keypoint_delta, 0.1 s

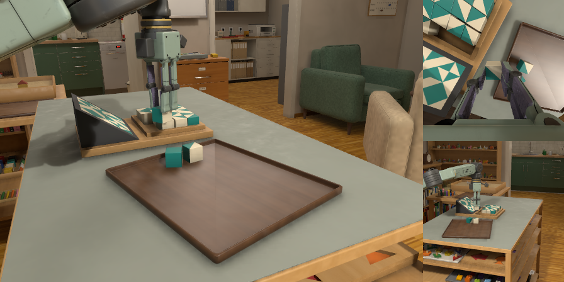R -114 157 724, 0 100 0, 81 0 -58, 31. Base. Camera 272, -1 33 94, 100 2 0

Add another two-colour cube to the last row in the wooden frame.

R478500547508500503490500496 B500500500
